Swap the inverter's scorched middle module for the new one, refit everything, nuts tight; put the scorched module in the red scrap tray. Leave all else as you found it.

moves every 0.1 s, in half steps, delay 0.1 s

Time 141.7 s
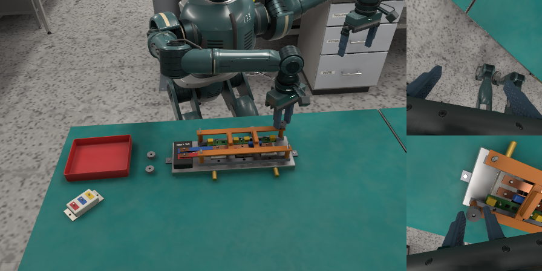C542 R550677452500600500412500452032e475620456 L618650515500600500412500453110e634618585

R500500500502620500500
R500500500502606500488e502478508
R500500500500526500500
R500500500498436500500
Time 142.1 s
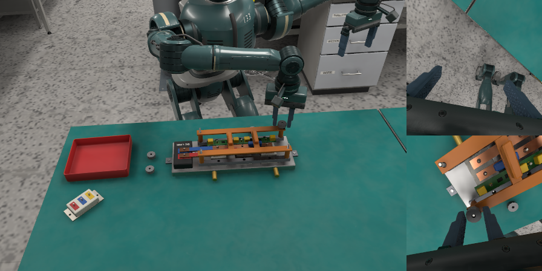C542 R550677452500600500405500532027e476617458 L618650515500600500412500453110e634618585

R498498500500388500500
R498498500500380500500
R498498500500380500493
R498498500500378500504
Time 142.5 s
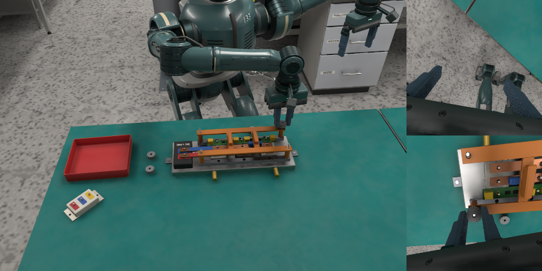C542 R551677452500600500404500472025e476619457 L618650515500600500412500453110e634618585

R498498500500380500500
R498498500500380500500
R498498500500378500500
R498498500500378500500
